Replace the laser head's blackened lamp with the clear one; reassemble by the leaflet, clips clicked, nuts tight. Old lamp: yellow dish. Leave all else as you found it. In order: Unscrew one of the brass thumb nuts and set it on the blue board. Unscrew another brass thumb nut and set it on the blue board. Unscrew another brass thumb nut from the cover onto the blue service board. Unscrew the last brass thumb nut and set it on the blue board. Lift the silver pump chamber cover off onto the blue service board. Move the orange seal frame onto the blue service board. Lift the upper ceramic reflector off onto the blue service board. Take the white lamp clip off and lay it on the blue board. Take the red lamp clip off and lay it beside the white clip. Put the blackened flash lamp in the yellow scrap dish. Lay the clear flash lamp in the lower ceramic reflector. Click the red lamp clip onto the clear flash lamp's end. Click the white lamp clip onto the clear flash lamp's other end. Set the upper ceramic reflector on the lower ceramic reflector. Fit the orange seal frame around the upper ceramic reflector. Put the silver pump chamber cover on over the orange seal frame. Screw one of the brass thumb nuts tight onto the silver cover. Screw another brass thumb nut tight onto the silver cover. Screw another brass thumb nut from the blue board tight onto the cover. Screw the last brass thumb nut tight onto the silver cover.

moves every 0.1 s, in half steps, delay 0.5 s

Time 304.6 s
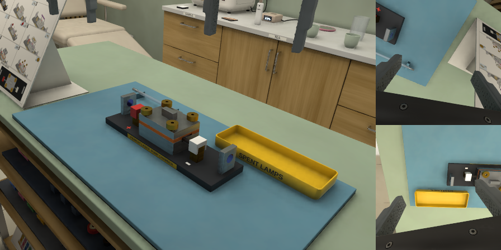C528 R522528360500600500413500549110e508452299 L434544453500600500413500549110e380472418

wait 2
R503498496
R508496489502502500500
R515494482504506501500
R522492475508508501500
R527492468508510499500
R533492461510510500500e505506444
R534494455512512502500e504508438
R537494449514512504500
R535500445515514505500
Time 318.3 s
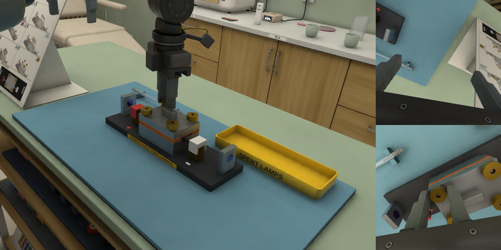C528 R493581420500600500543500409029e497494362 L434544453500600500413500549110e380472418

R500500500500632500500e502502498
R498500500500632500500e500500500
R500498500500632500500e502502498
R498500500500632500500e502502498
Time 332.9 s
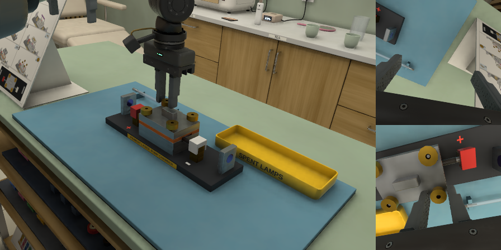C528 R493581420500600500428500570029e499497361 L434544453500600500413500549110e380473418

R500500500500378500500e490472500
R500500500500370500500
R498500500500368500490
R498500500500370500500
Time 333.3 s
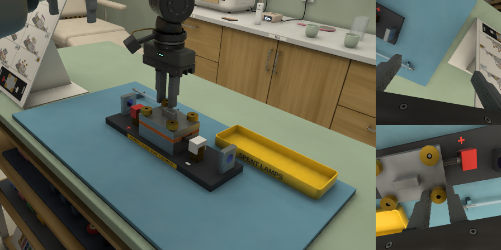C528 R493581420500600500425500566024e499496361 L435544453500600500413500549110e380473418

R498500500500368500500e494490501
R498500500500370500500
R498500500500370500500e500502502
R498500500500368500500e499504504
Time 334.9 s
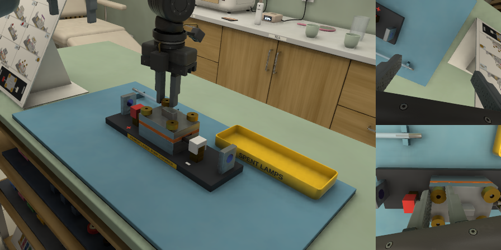C528 R493581421500600500591500459024e495489362 L435544453500600500413500549110e380472418

R500500498500368500500e502502498
R500500498500368500500
R500500498500368500500
R500500498500376500500
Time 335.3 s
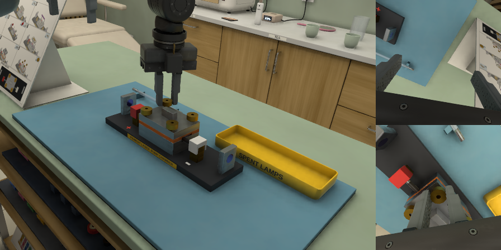C528 R493581421500600500585500553024e496489362 L434544453500600500413500549110e380473418

R500500500500416500500
hold
hold
hold
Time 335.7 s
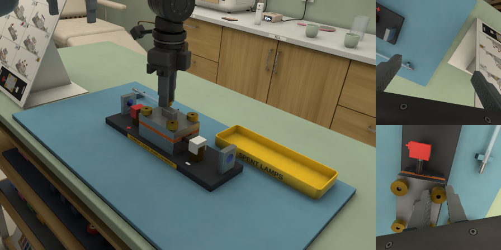C528 R493581421500600500513500599024e495488361 L434544453500600500413500549110e380473418

R500500500500502500510
R500500500500512500505
R500500500500552500500
R500500500500594500500
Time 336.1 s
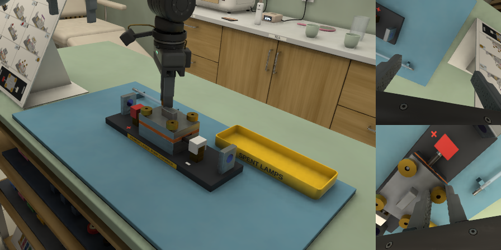C528 R493581421500600500476500597024e493485362 L434544453500600500413500549110e380473418

R500500498500624500500
R500500500500632500500
R500500500500634500500
R500500500500632500500
R498500498500634500500e506516503
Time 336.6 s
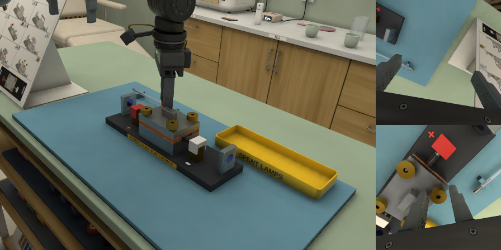C528 R493581421500600500497500600029e495487362 L434544453500600500413500549110e380473418

R500498500500634500500
R500500500498634500500e498502502
R500500500500634500500e495496503
R500500500498634498500e496494499
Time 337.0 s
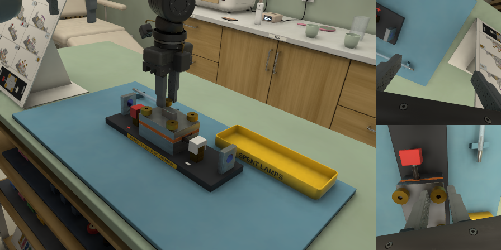C528 R493581421500600500575500566029e498493361 L434544453500600500413500549110e380473418

R498498500500632500500e500500500
R498500498500632500500e497500504
R500500500500626500500
R500500500500584500500
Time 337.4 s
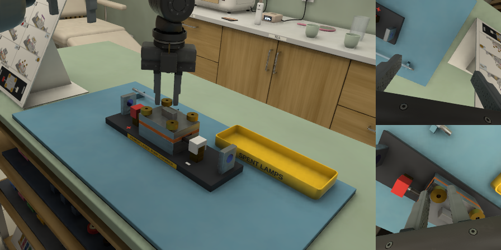C528 R493581420500600500600500494029e498495361 L434544453500600500413500549110e380472418

R500500500500538500500
R500498500500508500500
hold
hold
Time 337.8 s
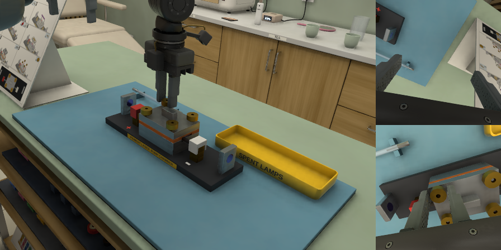C528 R493581420500600500549500413029e498494362 L434544453500600500413500549110e380472418

R500500500500496500488
R500500500500488500500
R500500500500450500500
R500498500500406500500e490474500
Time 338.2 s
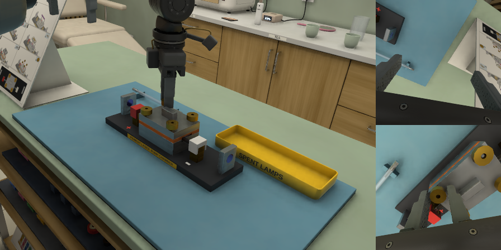C528 R493580420500600500524500403029e498495362 L434544453500600500413500549110e380472418

R500498500500378500500
R500498500500368500500
R500498500500366500490e492480499
R500496500500366500500e498492498
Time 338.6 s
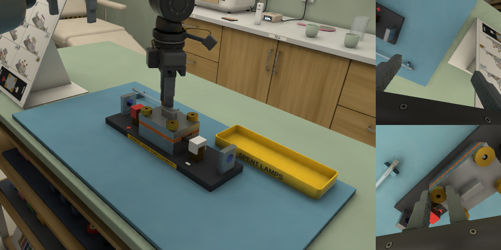C528 R493581421500600500536500407024e498495362 L435544453500600500413500549110e380472418

R500496500500366500500
R498496500500366500500e503498496
R498496500502366500500e502498498
R498496500500368500500e503498496
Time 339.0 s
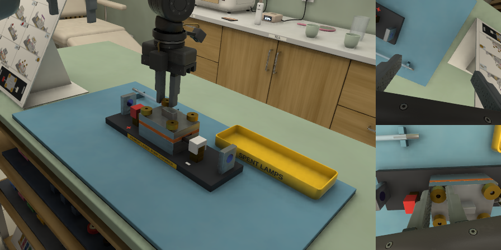C528 R493581420500600500589500455024e496490362 L434544453500600500413500549110e380472418

R498494500500366500500e501494496
R498494500500366500500e503498496
R498494500500366500500
R498498500500374500500
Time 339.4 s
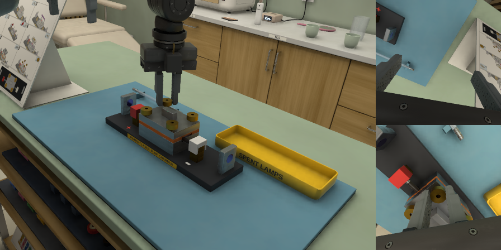C528 R493580420501600500591500542024e495489362 L435544453500600500413500549110e380472418

R500500500500416500500
hold
R500500500500492500500
hold
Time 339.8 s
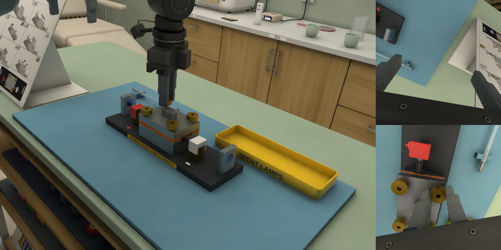C528 R493580421500600501525499597024e496488361 L435544453500600500413500549110e380472418

hold
R500490498
R500482498500508500500
R500470500500544500500
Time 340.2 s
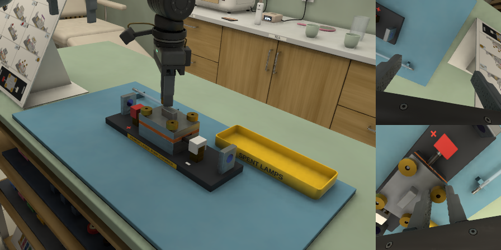C528 R493580421500600501477499597024e494486361 L434544453500600500413500549110e380472418

R496464497500584500500
R481460479500608500500
R465464454500614500500
R452478435500612502500
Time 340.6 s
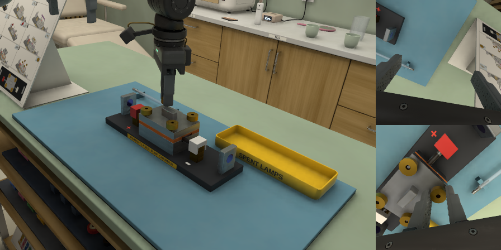C528 R493578420500600501478499597024e494485361 L434544453500600500413500549110e380472418

R445498426500614502500
R445524426498614502500e533510469
R448544433498616500500e528520480
R458566445498616500500e523540494
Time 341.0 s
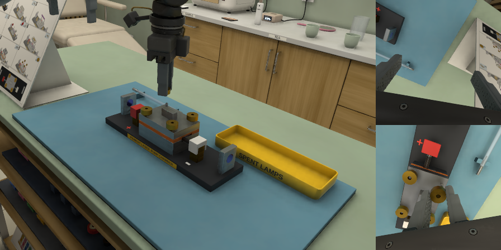C528 R491572418501600501531499595024e496484359 L434544453500600500413500549110e380472418

R466578460500616502500e518552503
R482584475500616502500e509548509
R490576486500612500500
R495554493500588500500
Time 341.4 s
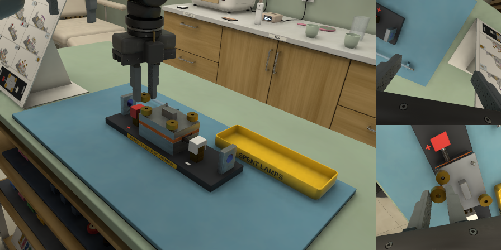C528 R481573404501600500588499548024e504485352 L435544452500600500413500549110e380473418

R496532497500560500500
R500514500500532500500
R500506500
hold
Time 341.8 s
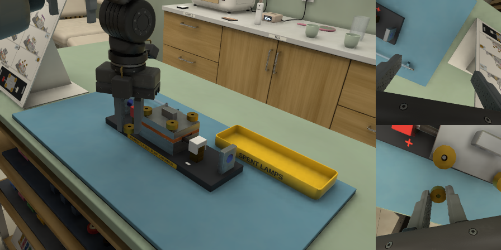C528 R476590397500600500593500464024e508495352 L435544453500600500413500549110e380472418

hold
R500500500500500500500
hold
hold
